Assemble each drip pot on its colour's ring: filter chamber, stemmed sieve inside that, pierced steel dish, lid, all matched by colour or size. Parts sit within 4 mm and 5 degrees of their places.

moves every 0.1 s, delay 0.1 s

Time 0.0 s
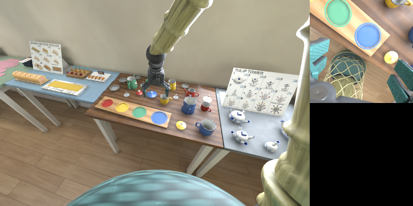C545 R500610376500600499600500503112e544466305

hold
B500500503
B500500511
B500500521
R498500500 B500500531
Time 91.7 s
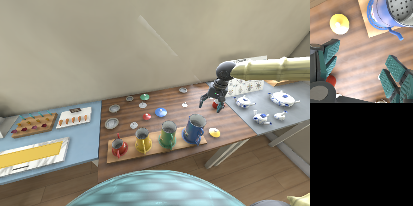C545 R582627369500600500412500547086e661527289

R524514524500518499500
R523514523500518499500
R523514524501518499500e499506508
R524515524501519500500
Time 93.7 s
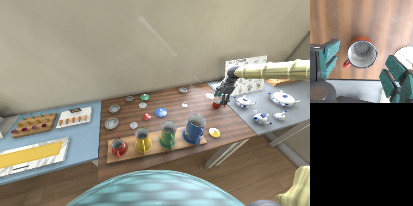C545 R623652409500600500500500600086e654536308

R498503500500497499500
R497507500500496500500
R497510500500496500500
R498512500
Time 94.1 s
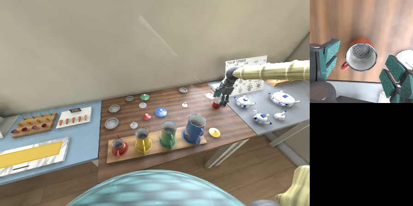C545 R622655409500600500494500600086e653537310

R499512500
R499508499
R499504499
Re503504498
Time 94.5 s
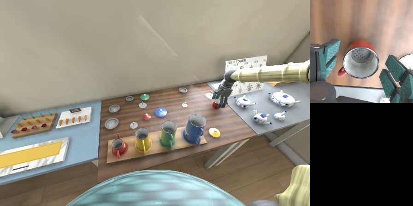C545 R622659409500600500494500600086e652538311

hold
hold
R500499500500500500460
R500499500500500500460
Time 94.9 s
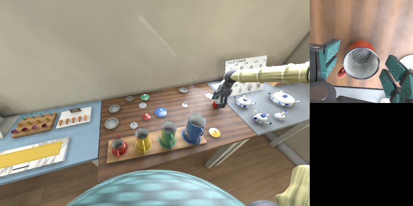C545 R622659409500600500494500600085e653539311

R499499500500500500460
R499500500500500500460
R499500500500500500490
R500500500500500500490
R500500500500500500490
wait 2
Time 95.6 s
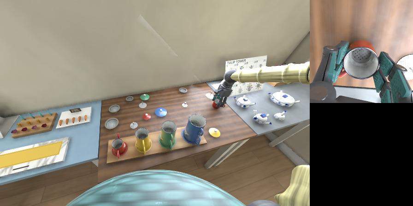C545 R622659409500600500494500600058e653539311

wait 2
R499497499
R498492499
R492480497500501500500
R485468493500502500500
R476460488500503500500
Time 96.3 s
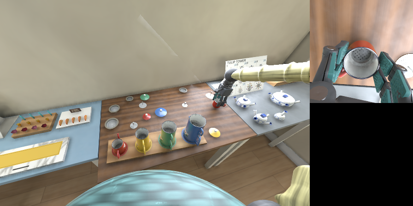C545 R619654408500600500495500600058e653535308

R469459484500504500500e499477487
R464460483500504500500e498478488
R462462482499505500500e496478490
R461462481499505500500e494477492
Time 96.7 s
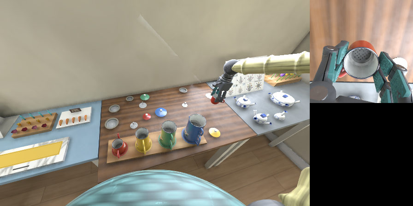C545 R606636401500600501501499600058e652524303

R461463481499505500500e492477493
R460464481499505500500e490477494
R459467480499505500500e489478496
R456475478499506501500
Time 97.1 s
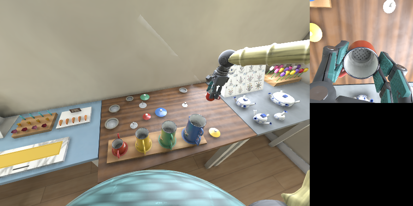C545 R589620393501600501509499600058e648514300

R452483477500506501500
R451491477500506500500e480481507
R450497476499507500500e479483510
R451500476499507501500e476483512
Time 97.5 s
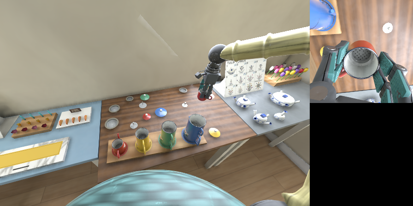C545 R568614383501600501518499598058e640505302

R451500476500506501500e474482513
R450500475500506501500e472482513
R450500475499507501500e469482514
R450500476499507501500e466483514
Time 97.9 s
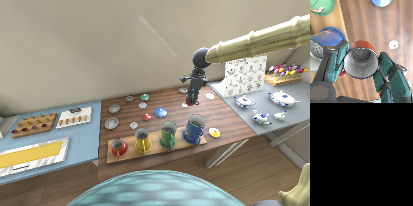C545 R547614372501600500528499596058e627496308

R451500476500506500500e464483514
R450500476500506500500e462483514
R450500476500506501500e460484513
R450500476500506501500e458484512
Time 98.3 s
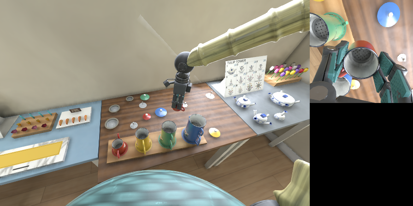C545 R525614362501600500538499593058e609488314

R450500476499507501500e456485510
R450500476499507501500e454486509
R450500476500506501500e454487508
R450499476500506501500e453488506
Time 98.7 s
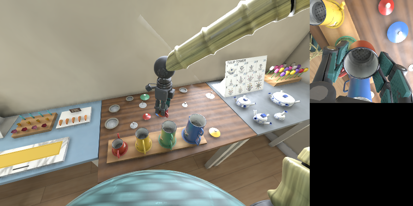C545 R504614351501600500547500588058e589481318

R450500476500506501500e451489504
R450500476500507501500e450491503
R450500476500507501500e450492501
R450503476499506501500e448495500
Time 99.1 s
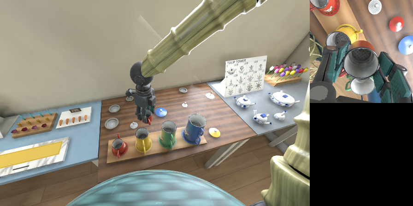C545 R482614341501600500556499583058e566476319

R450508476499506501500e446498500
R452516477500506501500e443501501
R454523479500506501500e441505501
R458530480500505501500e440510502
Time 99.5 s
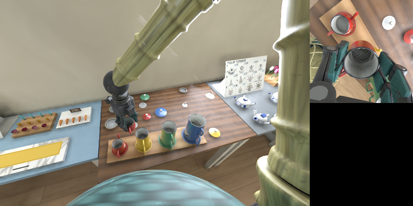C545 R462619331501600500563499578058e541476319

R463534482500504501500e443513501
R472531487500504501500e454513501
R482524492
R491514496
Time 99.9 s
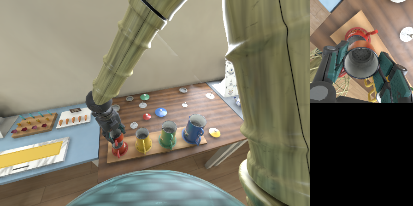C545 R448633324501600500568499573058e521481319

R497507499
hold
R500500500
hold
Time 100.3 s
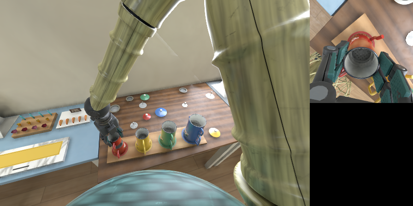C545 R446636324500600500568500573058e518482320

hold
R502502498
R504505497
R503510497
R501514499
R500512500
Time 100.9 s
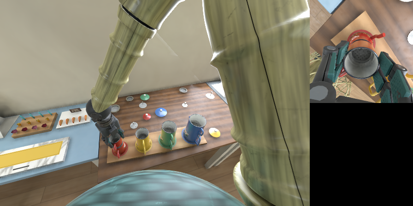C545 R447639323500600500568500573058e515483320

R500507500
hold
hold
R500501500500500500516
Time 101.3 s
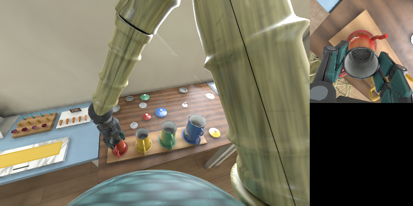C545 R447642323500600500568500573058e514484320

hold
hold
hold
hold
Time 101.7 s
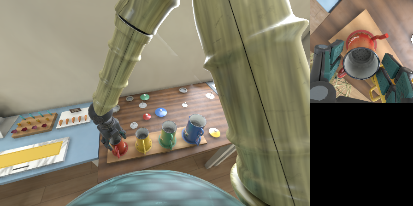C545 R447642323500600499568500573074e514484320

hold
R500496500
R500490500
R501482502e516493499
R502477505500500500482e522493501
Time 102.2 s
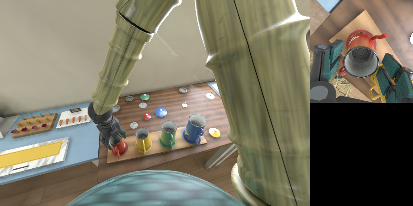C545 R448639323500600500568500573074e518482319

R504482515e523497505
R507489525e522502511
R510495537e524508517
R513499545e524512520
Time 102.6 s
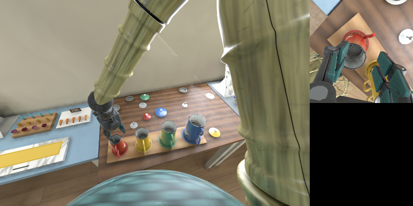C545 R450632331500600500568500573056e528483324

R515500549e525514520
R515501551e524515520
R514502551e522517519
R514504550e519518518
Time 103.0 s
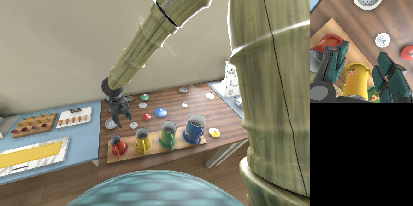C545 R456632353500600499568501573056e539490333

R514508550e516520519
R514513550e513522520
R514517550e510525520
R513520549e508527519
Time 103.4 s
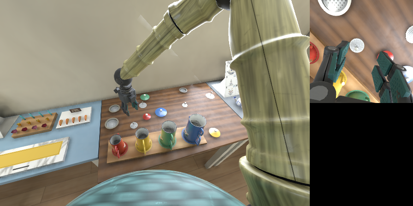C545 R463637376500600499568501573056e546501342

R513521548e507528519
R514521548502500500500e507528518
R513520547e506529517
R512520545e505529516
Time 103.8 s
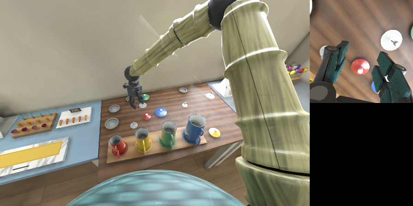C545 R470646397500600499568500573056e550514351

R510517539e503526513
R508513530
R504507518
R501502508
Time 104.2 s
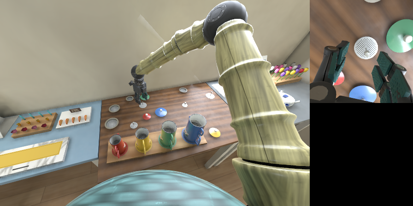C545 R474653413500600500568500573056e551523355

R499501502
hold
hold
hold
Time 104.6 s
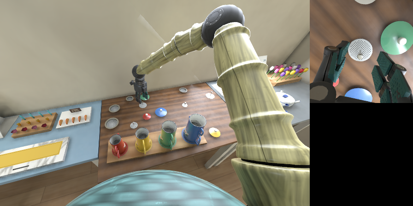C545 R474653414500600500568500573056e551524355

R499502500500500500472
R499505500
R499510500
R499513500
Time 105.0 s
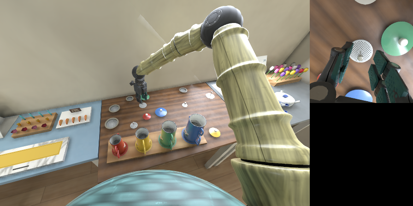C545 R474656414500600500568500573029e550525356

R499512500
R500507500
R500503500
hold
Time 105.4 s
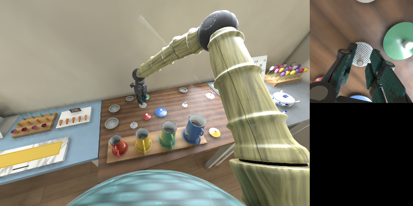C545 R474659414500600500568500573028e549527357

R499500499500500500480
hold
hold
hold
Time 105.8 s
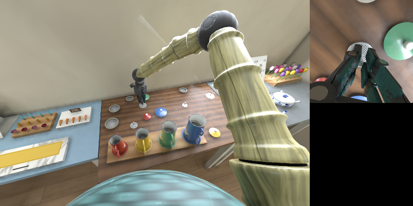C545 R474659414500600500568500573011e549527357

hold
R500500500500500500497
R500500500500500500497
R500500500500500500504
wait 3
R500497500
R501493499
R503483494e509488496
R506473488
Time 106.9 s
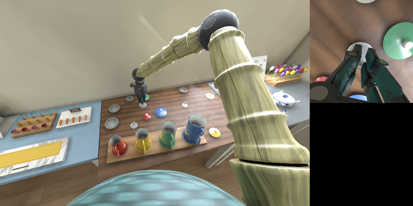C545 R474657413500600500568500573011e551525356

R511465481
R515462474
R517462469e525465479
R518464467
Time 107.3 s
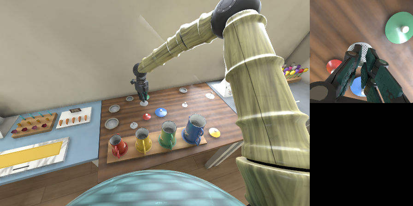C545 R479642404500600501568499573011e559510348

R519465466
R519465466
R520466465e528470474
R520468464e529473474
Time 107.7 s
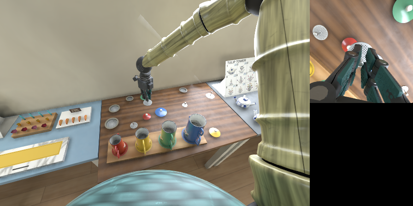C545 R488627389500600501568499573011e570494336

R522473461
R523479459
R524487457e525481473
R524495456e524484476
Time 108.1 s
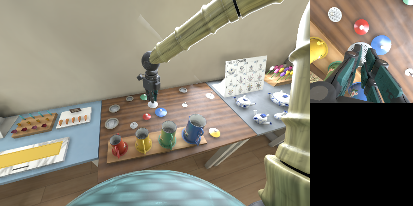C545 R497616372500600501568499573011e581483323

R525499456e522485476
R525500456e520486476
R524501456
R522501460
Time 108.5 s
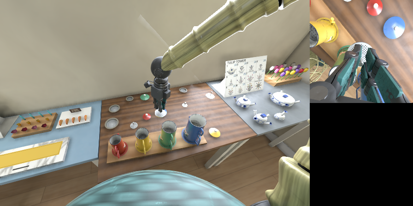C545 R508616352500600501568499573011e590477312

R518502468
R513502476e512496488
R508501486e509500494
R504501494e504500498
